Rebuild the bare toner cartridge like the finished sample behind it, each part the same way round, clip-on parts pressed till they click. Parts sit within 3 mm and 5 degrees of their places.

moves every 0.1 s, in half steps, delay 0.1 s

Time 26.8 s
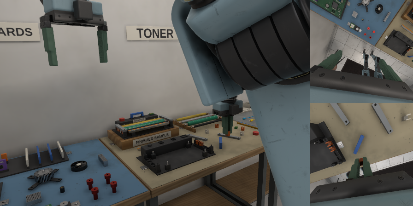C512 R564578462501600500591499541011e632504491 L457500378499600500569500573110e473437302

R425510476500488502500
R454524483
R477528492500498502500
R492522499
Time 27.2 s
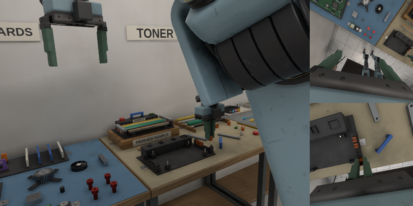C512 R548581456501600500586499550011e613508492 L457500378499600500569500573110e473437302

R500512502
R500506500
hold
hold
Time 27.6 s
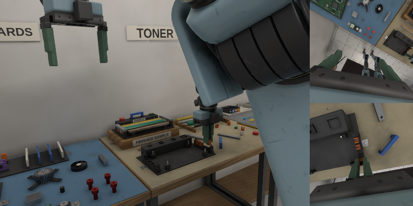C512 R547584456501600500586500551011e612510491 L457500378499600500569500573110e473437302

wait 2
R500502500
R500504500
R500514500
R500522500
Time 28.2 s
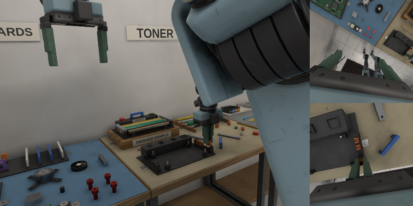C512 R547585456501600500586500551011e612510491 L457500378499600500569500573110e473437302

R500524500
R500518500
R500510500
hold
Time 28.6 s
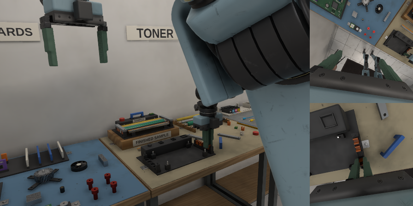C512 R547589456501600500586499551011e611512491 L457500378499600500569500573110e473437302

hold
R500512500
R500518500
R500518500
R500518500
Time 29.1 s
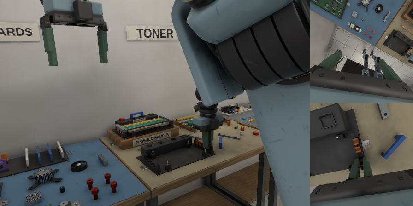C512 R547590456501600500586499551011e611513491 L457500378499600500569500573110e473437302

R500512500
R500504500
R500502500
hold
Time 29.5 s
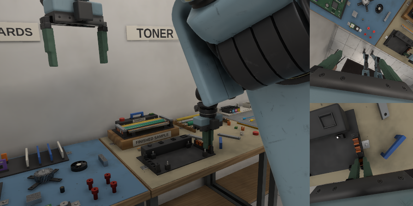C512 R547590456501600500586499551011e611513491 L457500378500600500569500573110e473437303

hold
hold
R500502500500500500515
hold
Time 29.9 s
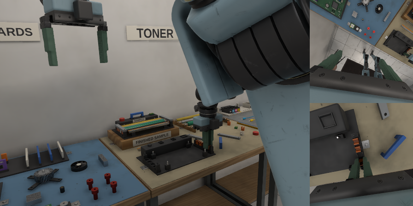C512 R547590456501600500586499551011e611513491 L457500378499600500569500573110e473437302

hold
hold
R500498500
R500486500
R501474504e503480505
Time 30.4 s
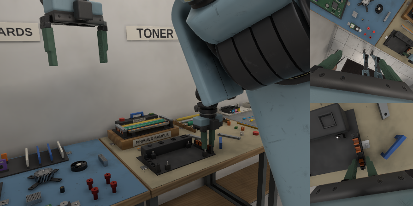C512 R547590456501600500586499551026e611513491 L457500378499600500569500573110e473437302

R506468522
R510468545
R516476574500498500500
R520488597
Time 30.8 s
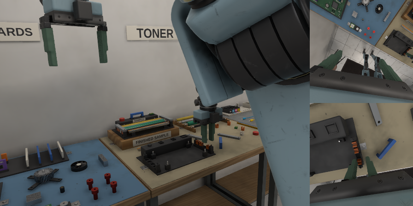C512 R548584461500600500586500551026e615508492 L457500378500600500569500573110e473437302

R523494606500498500500
R523500606500498500500
R523506606500498500500e529488499
R521510604500498500500
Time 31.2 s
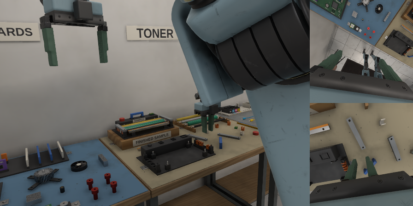C512 R553582483500600500585500552026e626506492 L457500378499600500569500573110e473437302

R519512593
R518516579502498500500
R513520559
R508520542
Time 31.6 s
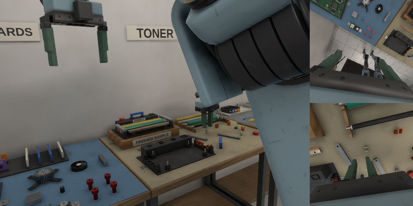C512 R557585504501600500585500553026e629505492 L457500378499600500569500573110e473437302

R504518521
R501514506
hold
R500502500
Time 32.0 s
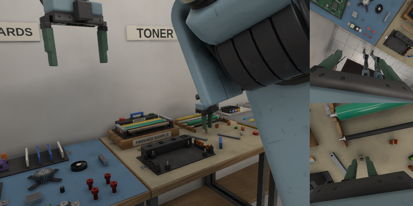C512 R559589510501600500584499554026e628507491 L457500378499600500569500573110e473437302

hold
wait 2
R500512500500502500500
R500522500500504500500
R500520500
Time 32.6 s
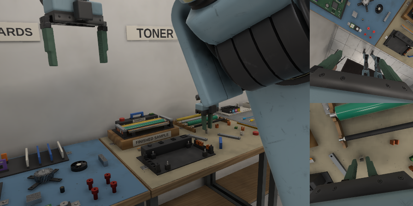C512 R559590510500600501585499553026e628507491 L457500378499600500569500573110e473437302

R500512500500502500500
R500506500
hold
hold
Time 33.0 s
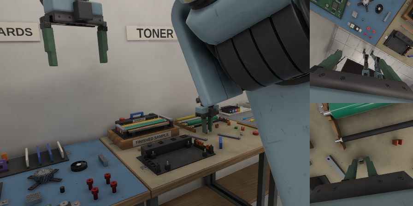C512 R559593510501600500586499552026e627508491 L457500378499600500569500573110e473437302

R498500500500500500474
hold
R500500500
hold
